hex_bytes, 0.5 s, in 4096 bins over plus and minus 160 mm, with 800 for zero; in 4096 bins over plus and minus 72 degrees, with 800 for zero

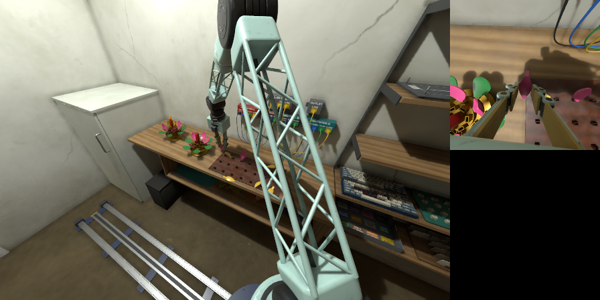R -20 612 879, 9 98 18, 82 3 -57, 36. Base. Head -20 37. Camera 682, 0 60 80, 100 0 0

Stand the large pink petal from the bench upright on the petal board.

74B92576D7BA8F73CACFB800800800800800
